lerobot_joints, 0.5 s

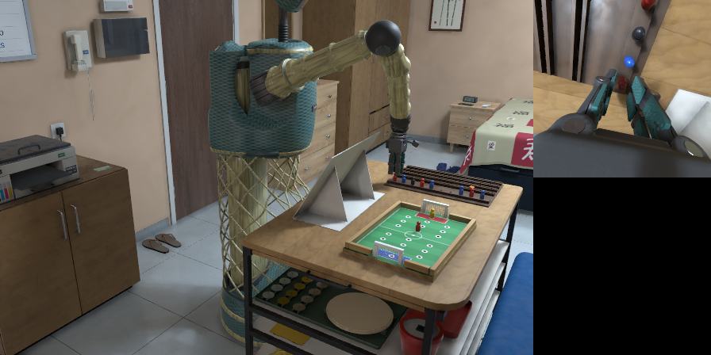R joints 117 14 43 119 99 44 103, 574 14 69, 0 0 -100, -22 -98 0, 28. Torso joints 725. Base. Camera 827 -1996 749, -37 86 -34, 92 39 -1
{"j1.pos": 117.1, "j2.pos": 14.1, "j3.pos": 43.0, "j4.pos": 119.0, "j5.pos": 98.9, "j6.pos": 44.2, "j7.pos": 102.6, "grip.pos": 25, "t1.pos": 724.8, "forward.pos": 0.0, "left.pos": 0.0, "turn_left.pos": 0.0}

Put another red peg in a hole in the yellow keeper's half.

{"j1.pos": 114.9, "j2.pos": 12.9, "j3.pos": 41.5, "j4.pos": 118.0, "j5.pos": 96.2, "j6.pos": 42.6, "j7.pos": 104.3, "grip.pos": 25, "t1.pos": 724.8, "forward.pos": 0.0, "left.pos": 0.0, "turn_left.pos": 0.0}
